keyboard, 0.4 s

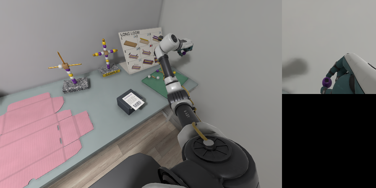R 326 285 658, 51 80 31, 66 -60 46, 11, tips 15 27 124, 15 63 125, 6 44 67, -10 41 60, -21 41 54. Base. Head -35 41. Camera 534, 6 75 66, 100 -9 0

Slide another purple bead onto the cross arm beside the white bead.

> d2 f1 w1 x11 B 1 6 0.8
